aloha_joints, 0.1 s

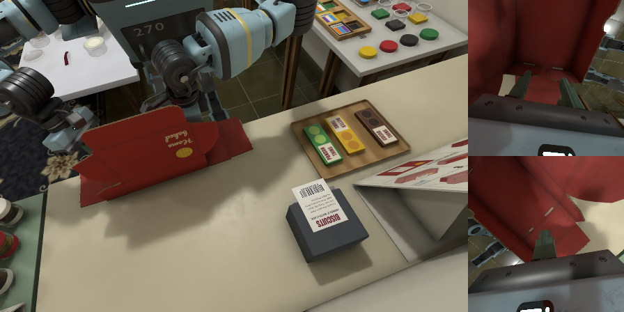R joints 113 66 -81 123 82 -72 -2, 484 -253 74, 26 24 -93, 84 -53 10, 0. L joints 122 10 -90 89 93 -90 -14, 487 -14 74, -4 -1 -100, -100 5 4, 57. Torso joints 327. Base. Camera 913 -13 568, -53 11 -84, 33 94 -8
[2.136, 0.182, -1.570, 1.556, 1.618, -1.574, -0.244, 0.52, 1.970, 1.149, -1.416, 2.144, 1.431, -1.258, -0.027, 0.00, 0.327, 0.000, 0.000, 0.000]

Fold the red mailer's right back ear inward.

[2.109, 0.177, -1.588, 1.523, 1.610, -1.560, -0.274, 0.54, 1.935, 1.241, -1.384, 2.124, 1.418, -1.132, -0.175, 0.00, 0.327, 0.000, 0.000, 0.000]
